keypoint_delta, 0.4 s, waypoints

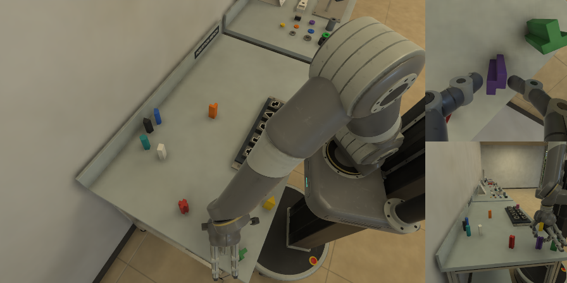R 57 840 151, 0 100 0, 8 0 -100, 33, tips 0 -30 175, 30 121 160, 0 26 177, -30 122 159. Base. Camera 927, 3 85 52, 100 -3 0

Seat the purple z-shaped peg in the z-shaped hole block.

R500506501499500503500499494t500499500i500503497m500503501r500503497 B500500500
